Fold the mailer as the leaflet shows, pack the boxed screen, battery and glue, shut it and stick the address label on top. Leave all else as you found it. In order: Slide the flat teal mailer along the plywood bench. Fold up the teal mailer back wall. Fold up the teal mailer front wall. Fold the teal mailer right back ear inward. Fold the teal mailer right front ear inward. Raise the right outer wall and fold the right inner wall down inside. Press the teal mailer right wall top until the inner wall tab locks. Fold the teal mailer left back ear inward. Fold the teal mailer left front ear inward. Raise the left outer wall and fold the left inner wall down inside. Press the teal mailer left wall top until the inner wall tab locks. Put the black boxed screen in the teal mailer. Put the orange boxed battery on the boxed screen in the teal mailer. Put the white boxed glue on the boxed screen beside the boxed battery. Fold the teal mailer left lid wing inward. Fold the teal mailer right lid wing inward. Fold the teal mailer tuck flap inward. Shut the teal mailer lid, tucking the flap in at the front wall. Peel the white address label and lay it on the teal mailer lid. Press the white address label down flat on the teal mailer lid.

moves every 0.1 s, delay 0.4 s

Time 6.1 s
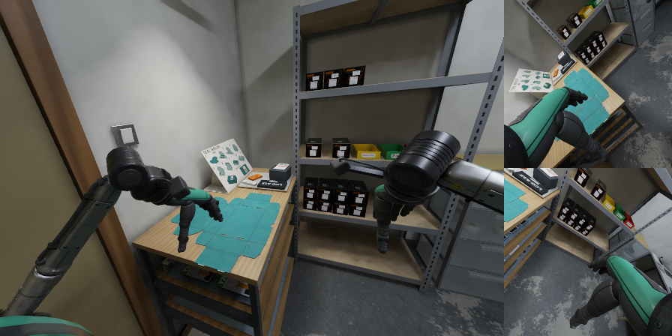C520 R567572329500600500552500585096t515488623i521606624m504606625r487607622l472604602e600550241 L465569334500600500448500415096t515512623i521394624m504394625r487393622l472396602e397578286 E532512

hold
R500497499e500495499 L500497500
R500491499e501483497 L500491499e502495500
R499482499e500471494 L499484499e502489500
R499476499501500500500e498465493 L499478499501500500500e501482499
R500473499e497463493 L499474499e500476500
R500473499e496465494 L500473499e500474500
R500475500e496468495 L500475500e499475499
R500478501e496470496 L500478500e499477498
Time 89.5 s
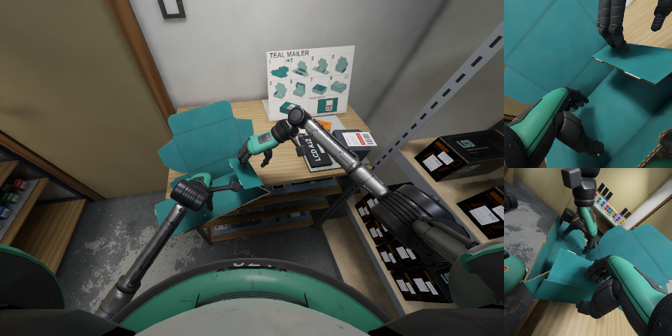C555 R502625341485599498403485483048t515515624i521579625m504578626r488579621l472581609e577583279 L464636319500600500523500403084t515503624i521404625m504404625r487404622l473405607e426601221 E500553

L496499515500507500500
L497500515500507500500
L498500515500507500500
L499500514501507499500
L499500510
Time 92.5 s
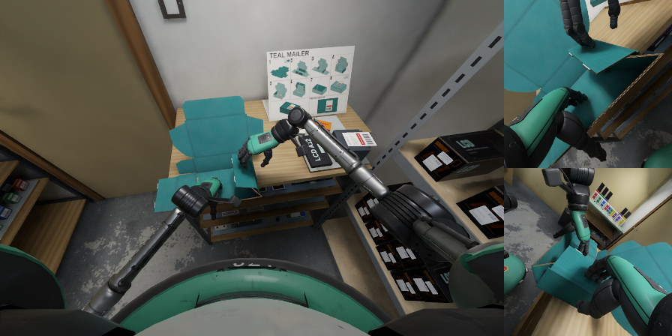C555 R502625341485599498403485483048t515515624i521578625m504578625r488579621l472581609e577583280 L470640316500600498498498400096t515514622i521395624m504394625r487393622l472396602e419599223 E500553

R504499503499500502500t500496501i500507501m500506500r500504500l501504500 Lt501497501
R507496506498499505500t500498500i500505500m500504500r500502500l500502500 L499505501
R509494507498499507500t500494500i500510500m500506500r500506500l500506500 Lm500500501
R509493507499499508500i499509499r500505500 L499506501t499496501
R512495507499499508500t500495500i499509499 Lt499497501
R515498506498499507500i499506499m500502500r500502500l500502500
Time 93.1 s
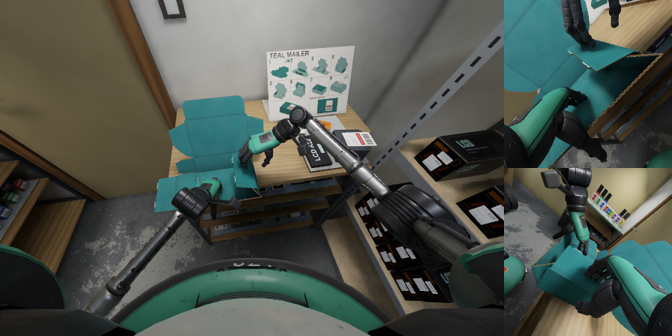C555 R503624341483599497403483483054t515513625i521581626m504582625r488581621l473584609e577583280 L470640316500600500498500400096t516514622i521395624m504393625r487393622l472396602e419599222 E500553

R517499506498500506500t500493500i500510499m500507500r500507500l500506498
R517499506499500505500t500492500i500510499m500507500r500508500l500506498
R519499506m500506500
R521500506
R522501507i500500501
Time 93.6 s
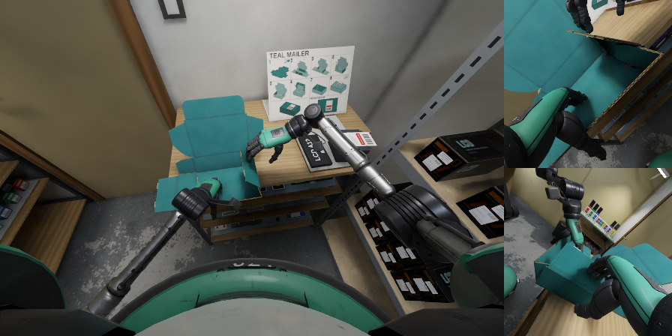C555 R509622344470595494407469482067t515507625i520592625m504587625r488587621l472590609e578582280 L470640316500600501498501400096t515512623i521395624m504394625r487393622l472396602e419599222 E500553

R521501506499501500500t500497500i501502501m500504500r500504500l500503499 L498506501497500500500
R515501504497507499500t500492499i500501501m500509500r500508500l500507497 L497504502494502498500
R508501501494514498500i500502501m500508500 L495502502490505497500
R503501499492517497500 L494501503488506497500
R502500499492518497500t500498500 L494500503487506497500t499499500m501499501
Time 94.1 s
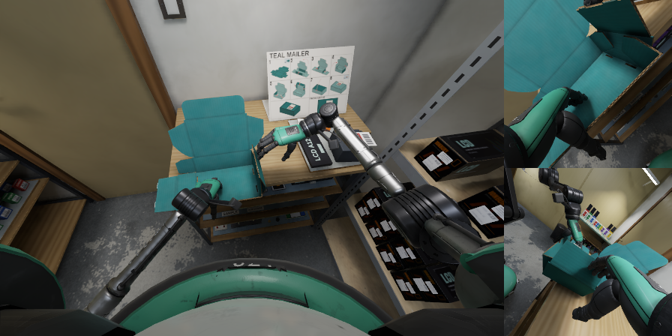C555 R520621347466594494408466482083t515499625i521601625m504594625r487594621l472595607e581581280 L470640316500600501498501400096t515512623i521395624m504394625r487393622l472396602e419599222 E500553

R501499499492518497500i500499500 L494500502487506497500t499500500
R501500499492518497500 L494500502487506496500t499501500
R500500498492517498500e512501488 L495500502487506496500m500497501
R499499498492517498500 L495501503487506497500t499501500
R499499499492518497500 L495501503487507497500m500497500
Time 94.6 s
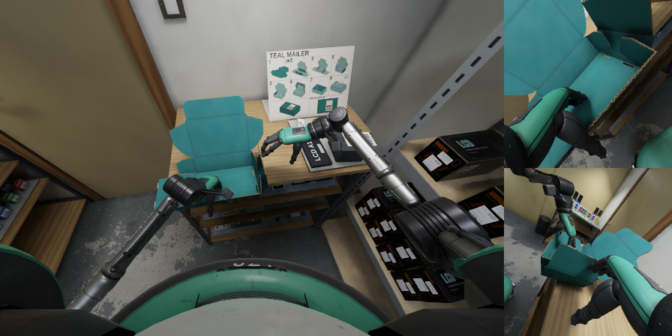C555 R524621347468594492405469511095t515491624i521601626m504602625r487602622l472602604e587583274 L468638317504599487488487401096t516510624i521395624m504395625r487393622l472396602e416598227 E500553

R498499499492518497500 L495501502487507496500
R497498500492517499500 L495501502487506496500m499497500
R495498501493517501500 L495501503487506497500m499497500
R494497502493518502500 L495501503487507497500m499497500
R493498501493518503500 L495502503488506497500
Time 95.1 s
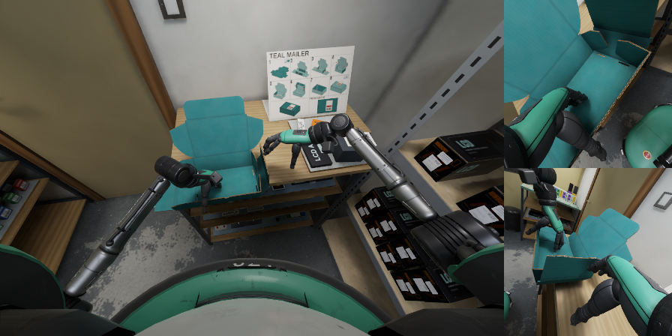C555 R524621345470595488413478545093t515491624i521597627m504602625r487602622l472602604e593584267 L466636318507595470476472407096t515513623i521395624m505395626r487393622l472396602e414597236 E500553

R493498501494517504500 L497503501491504498500m498496500
R494498500494517504500 L499504499494502499500r500498499
R494498500494518504500 Lr499497499
R494499499494518504500
R494499498494517504500
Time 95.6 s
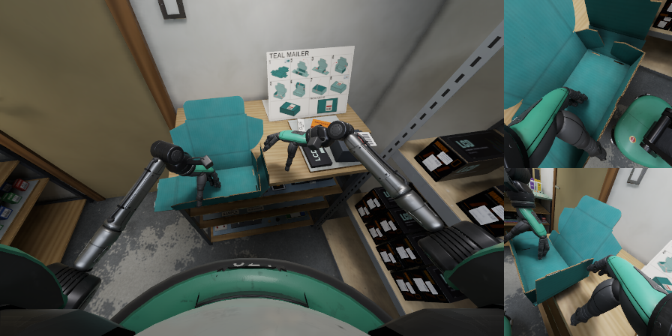C555 R521620345463592487433484573093t515491624i521597627m504602625r487602621l472602604e595585263 L464634319508589454464460416096t515513623i521395624m505394626r488395622l472396602e414596246 E500553

R494499498493517504500 Lr499497499
R495499497493518504500 Lm498496500r499496499
R495500497494518504500 Lt499499500m498496499
R497500501496517504500
R500500507497517505500
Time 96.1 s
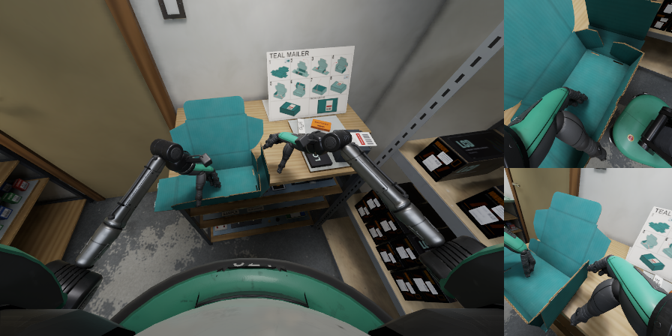C555 R518618344453588491461489591093t515491624i521597627m504602625r487602621l472602604e595588257 L464634319508588453463459417096t515512623i521395624m504394626r488395622l472396602e415596247 E500553

R503501512499517506500 Lr500496499
R505502517501517507500
R502501525502513507500 Lr500495500
R499501533502509507500 Lt500501500
R495500540502504506500 Lm498497500
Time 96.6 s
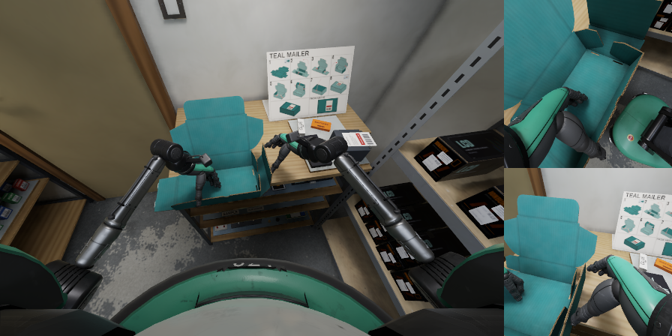C555 R516618346444583500493495600093t515491624i521597627m504602625r487602621l472602604e590593251 L464634319508588453463459417096t515512623i521395624m504393625r487394621l472396602e415596247 E500553

R493501542501500505500
R492501530501493504500 Lt500499500m499499500r499495498
R491501514500486502500 Lr499494498
R492500505499482501500
R491500503499481501500 Lr498493498
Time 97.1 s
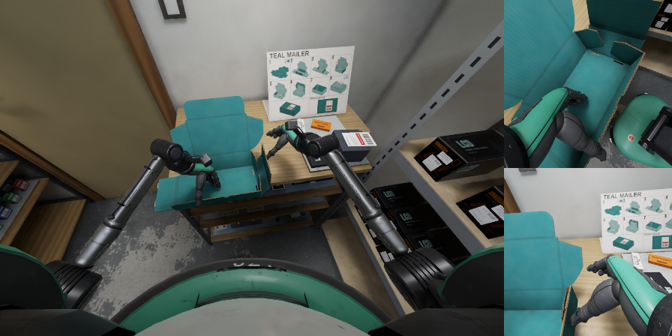C555 R515618362435575513511493599093t515491624i521597627m504602625r487602621l472602604e581596254 L464634319508588453464459416096t515513623i521395624m503392625r488394623l472396602e415596247 E500553

R491501502499481502500
R491501502500482502500 Lm500500501r498493497
R494500502500488501500i500505499
R497500501i501506498
Ri500504499 Lm501500501
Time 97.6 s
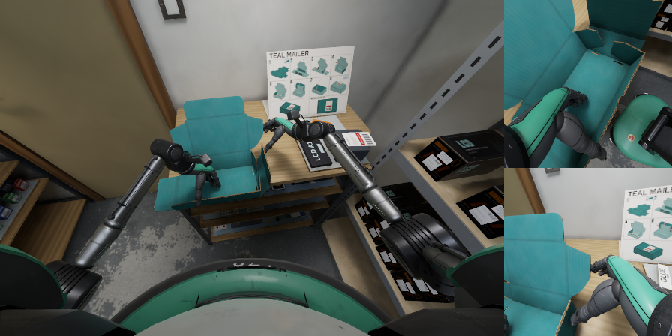C555 R511618367432573495487494599093t515491624i521597627m504602625r487602621l472602604e581590268 L464634319508588453464459416096t515512623i521395624m503392625r488394622l472396602e415596247 E500553

R500500500
hold
hold
Lr498496499
Lt499499500
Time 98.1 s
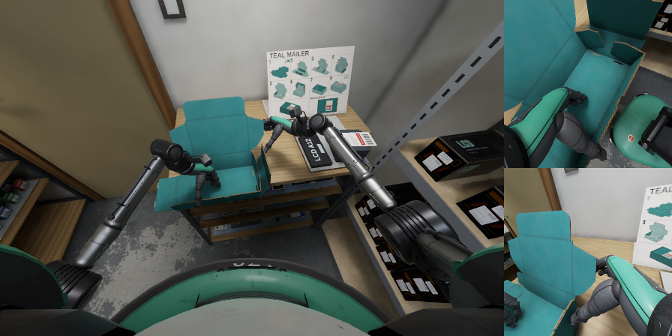C555 R509618367432571483470494595096t515491624i521603625m504602625r487602621l472602604e579587274 L464634319508588453463459416096t515513623i521395624m503393625r488392621l472396602e415596247 E500553

Lr498497500
Lt499498500
Lt499498500m501500500
Lt500497500
Lt500496501
Lt500496501r498498500
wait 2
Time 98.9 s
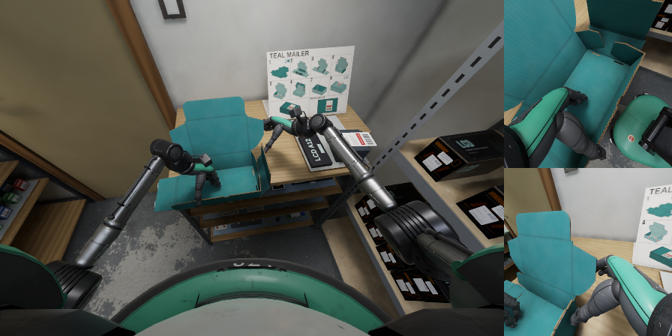C555 R509618367432572483470494595096t515491624i521602625m504602625r487602621l472602604e579587274 L464634320508588453464459416096t515511622i521395624m504393626r488392621l472396602e415596247 E500553

Lr498499500
hold
hold
Lr499500500
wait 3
Lr498501500
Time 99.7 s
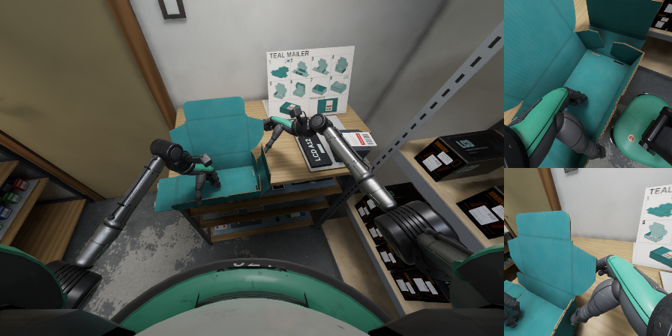C555 R509618367432572483470494595096t515491624i521602625m504602625r487602621l472602604e579587274 L464634320508588453463459416096t515509623i521395624m504393625r488392621l472396602e415596247 E500553

hold
Lr498501501
Lm499500500
Lr498501501
hold
Lr499502501
hold
Lm501500500
hold
Lr499502501
Lr499503501
hold
hold
Lr498503502
hold
hold
hold
Lr499503501
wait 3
Lr499504501
hold
hold
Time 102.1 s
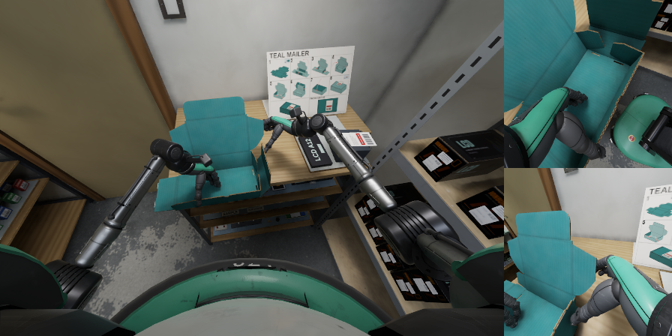C555 R509618367432572483470494595096t515491624i521602625m504602625r487602621l472602604e579587273 L464634320508588454463459416096t515510623i521395624m505393625r488393621l472396602e415596247 E500553

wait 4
R502500489499501500500 L498506497496504500500
R504500478497502500500 L497506497497507500500t500497501
R505501473496503500500 L496506497497508500500m499500500
R505500473497503500500 L496506497497508499500
R505500473497503500500
R504501474496503500500
R501501482495506502500i501500500 L499505497496501500500t497499500r499501501
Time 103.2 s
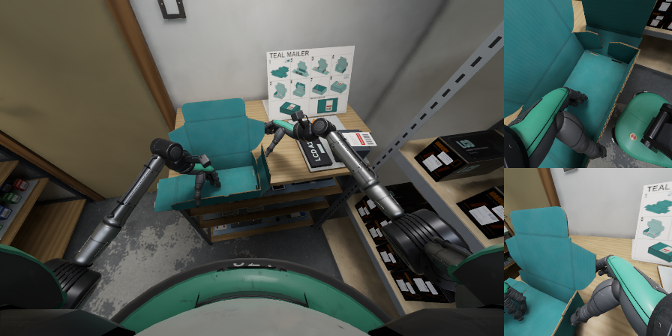C555 R510618361432571483472496596096t515491624i521602625m504602625r487602621l472602604e582588269 L463634320505589454458460418096t517509623i521395624m505394625r487394622l472396602e414595247 E500553

R498501491495509504500
R495501497495512505500 Lr499500501
R494501498495512505500 L499506497496501500500t496499500
R496501499497507504500t501500500 Lr500499500
hold
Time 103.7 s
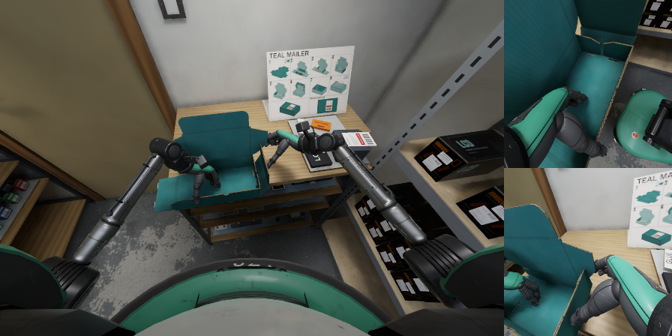C555 R512618349429569485481502598095t515491624i521602625m504602625r487602621l472602604e589591258 L463634320503589454454460421096t517508623i521395624m504394625r487395622l472396602e413595248 E500553

R498501501 Lr500498500
Rt502501501 Lr500498500
Ri499500500 Lr500497499
Rt502502501i499500499
Ri499500499 L499505496r500496499
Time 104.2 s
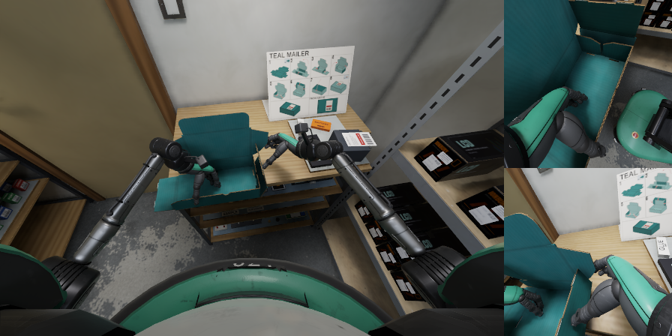C555 R510618348423564491494507600096t514491624i522602626m504602625r487602621l472602604e588594253 L463634320503589454454461421096t516508623i521395624m504394625r487395622l472396602e413595248 E500553

Ri500500499
Ri500502499 Lr500496499
Rt502500500i501504498 Lm500501501
Ri501506497 Lr499496499
Rt501500500i501507497 Lr499495499
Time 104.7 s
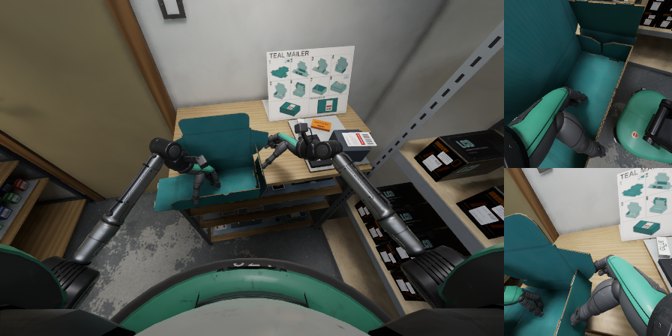C555 R510618348423564491494507600094t515492624i520599626m504602625r487602621l472602604e588594253 L463634320503589454454460421096t515508623i521395624m504393625r488395622l472396602e413595248 E500553

Ri501507496
Ri501507496 Lt499500500
Ri500504498 Lm501502501r500495499
Ri500498501
Ri499495503 Lr500494499
Rt499500500i500494503 Lr499494498
Ri500495502
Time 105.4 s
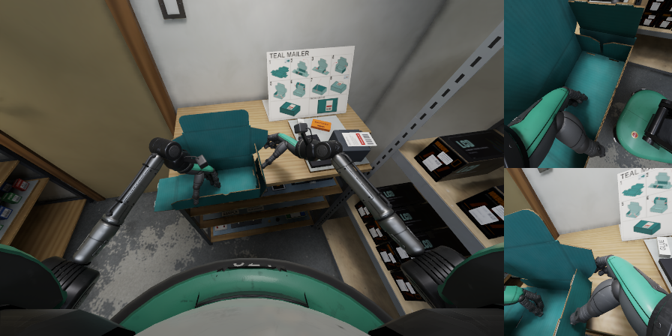C555 R510618348423564491494507600096t516492624i522606623m504602625r487602621l472602604e588594253 L463634320503589454454460421096t515508623i521395624m504393625r487394622l472396602e413595248 E500553

Lm499500500
Ri500497501 Lt500499500
Lm499499499
Lr499494498
hold
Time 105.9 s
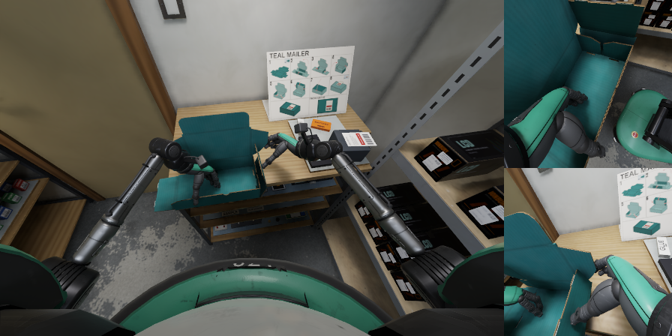C555 R510618348423564491494507600095t515492624i521602625m504602625r487602621l472602604e588594253 L462634320503589454454460421096t515509623i521395624m505394626r488394622l472396602e413595248 E500553

Ri500499500
Ri499500500 L500505498r499494499
Ri500501500
hold
Ri501502499
hold
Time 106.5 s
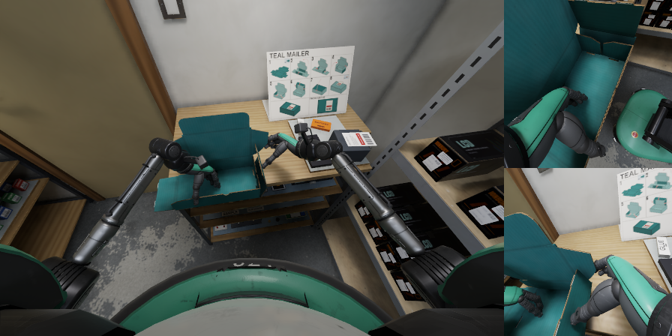C555 R510618348423564491494507600094t515492624i521600626m504602625r487602621l472602604e588594253 L462634320503589454454460421096t516508623i521395624m504394625r488393621l472396602e413595248 E500553

Lr498493498
Ri500503499
hold
Ri500504498
hold
Ri501503498
Ri501504498
Ri501505498
Ri501506497 Lr498492498
Ri501506497
Ri500507497
Ri500507497
Ri500507496
Rt500499500i501506497
Ri501506497
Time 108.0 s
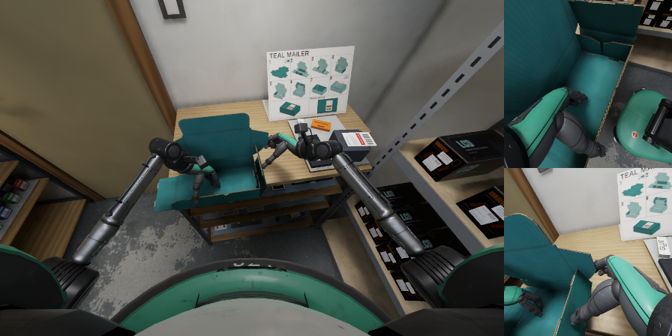C555 R510618348423564491494507600095t515492624i521603625m504602625r487602621l472602604e588594254 L462634320503589454454460421096t516508623i521395624m504394625r488393622l472396602e413595248 E500553

Ri501505497
Rt500501500i500504498r500499500l500501500 Lr497492498
Rt500505501i499497501m500499500r500496500l500497502
Rt500510502i499494502m500498500
Rt500507502
Ri500497501m500498500r500498500l500498501
Rt501500500i501500500
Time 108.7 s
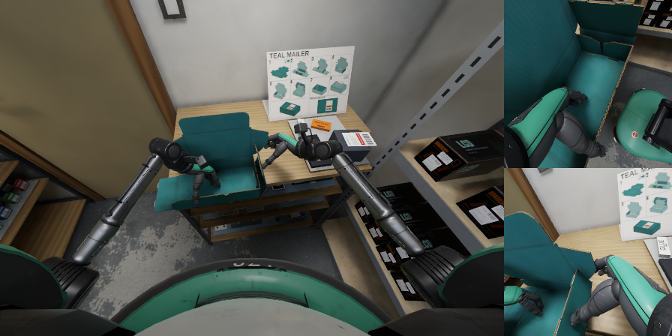C555 R510618348423564491494507600096t515492624i522607624m504602625r487602621l472602604e588594254 L462634320503589454454460421096t516508623i521395624m504394625r488393622l472396602e413595248 E500553

Rt500498500i500501500
Rt500497499i500502499 Lr498491497
Rm500501500
Rt500497499m500502500r500503500l500502499
Rt500497499r500505500l500504498
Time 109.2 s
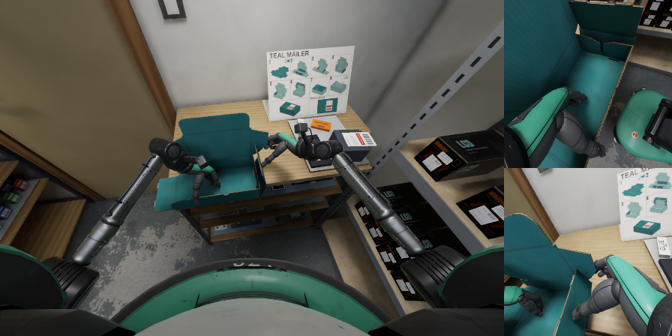C555 R510618348423564491494507600086t515499626i521600626m504600625r488598621l472598606e588594254 L462634320503589454454460421096t516508623i521395624m504394625r487394622l472396602e413595248 E500553

hold
Rt501498500
hold
hold
R498502501500506502500
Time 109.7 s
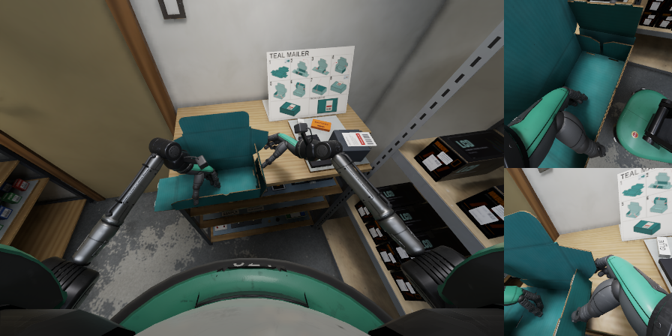C555 R510618348423564491494507600091t514495625i521602625m504601625r488599622l472598605e588594254 L462634320503589454454460421096t516508623i521395624m504394625r487393622l472396602e413595248 E500553

R495504502500511504500
R494505502500514505500t500502500m500498500r500494500l500495502 Lr498491497
R493505502500514505500t500499500m500501500r500501500l500501500
R494506502501513504500t500499500m500501500
R494506502502511504500t500501500m500499500r500497500l500498501
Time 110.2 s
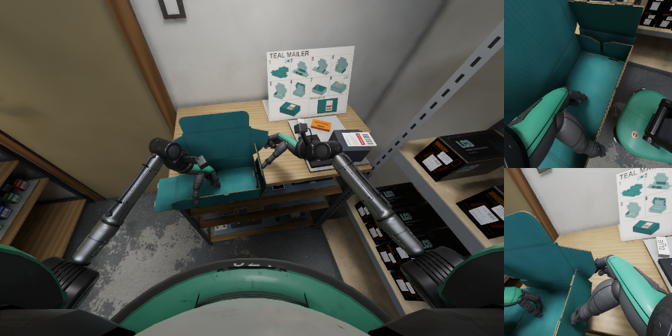C555 R510618348423563493497507600094t515493625i521602625m504601625r488602621l472601604e587594252 L462634320503589454454460421096t516508623i521395624m504394625r488393622l472396602e413595248 E500553

R494507502503511503500
R495508502504511502500
R495508502504509501500
R495508502505507500500t500499500m500502500r500506500l500505498e483504488
R496508502506507499500e487503490 Lr498492497
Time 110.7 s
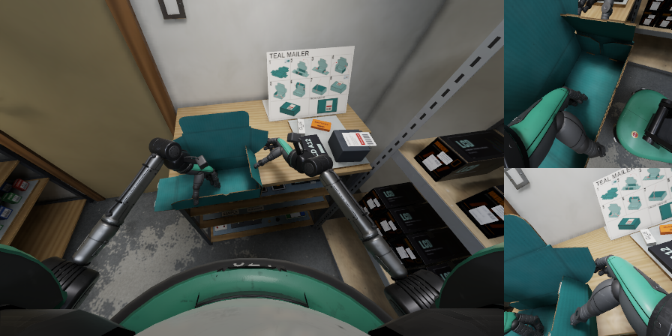C555 R507620350418556513519506598096t515491624i521603625m504602625r487601622l472601604e578600243 L462634320503589454454460421096t516508623i521395624m504394625r488393622l472396602e413595248 E500553

R496508501506506498500t500499500e487503490
R496507501506504497500t499501500
R497507501506503497500t498502501
R498507501506502497500t497503501
R499507501505502497500
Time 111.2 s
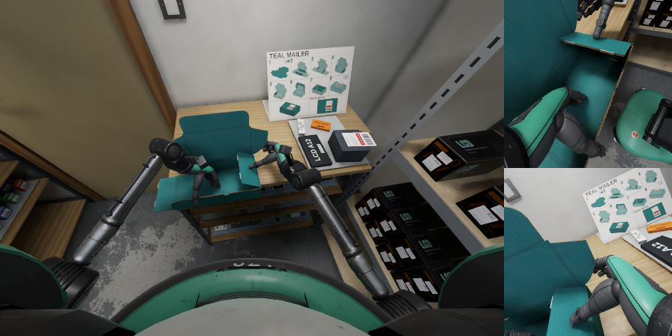C555 R505623351420553529533499594095t516491624i521603625m504601625r488599622l472599605e568603236 L462634320503589454454460421096t516508623i521395624m504394625r488393621l472396602e413595248 E500553

R499506501504501498500t496504501
Rt495504501i501499501
Rt495504501i500499501
Rt495504501 Lr498493498
Rt495504501i500498501
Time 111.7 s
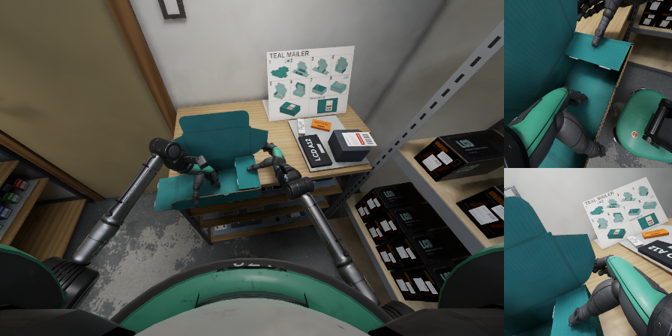C555 R504626351424552539539487591096t518489624i521603625m504602625r488602622l472602604e563604232 L462634320503589454454460421096t516508623i521395624m504394625r487393621l472396602e413595248 E500553

Rt495504501
Rt495504501 Lr498493499
hold
Rt495504501i501499501
Rt495503500
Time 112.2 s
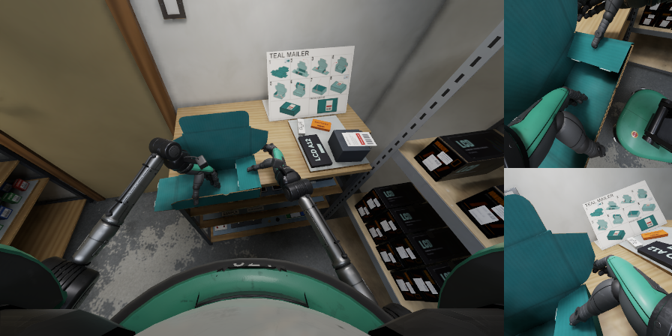C555 R504626351425552541539485591096t516491624i520602625m504602625r488602622l472602604e563604231 L462634320503589454454460421096t516508623i521395624m504394625r487393621l472396602e413595248 E500553

hold
hold
Ri501499500 Lt500500499
Ri501500500
Rt497501500 Lt500499500
